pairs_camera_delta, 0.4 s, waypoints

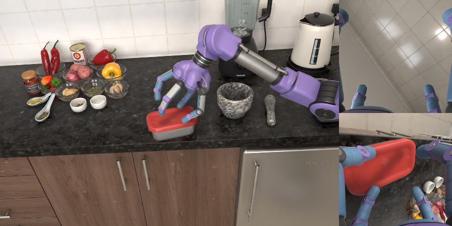R 9 -19 1080, -48 75 46, -73 -63 27, 101, tips 0 -59 179, 61 0 179, 0 61 179, -59 -2 179. L 64 306 254, -45 74 50, 1 -55 83, 195, tips 0 110 179, 110 0 179, 0 -110 179, -110 0 179. Camera 766, -7 -78 -62

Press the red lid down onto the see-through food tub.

R: position x=-8 y=-12 z=-10 rotation rx=+0.9 ry=-0.5 rz=+0.7 grip=+12 thumb thumb_x=+0 thumb_y=-11 thumb_z=+2 index index_x=+1 index_y=+0 index_z=+0 middle middle_x=+0 middle_y=+1 middle_z=+0 ring ring_x=-8 ring_y=-2 ring_z=+1 | L: position x=+0 y=+0 z=+0
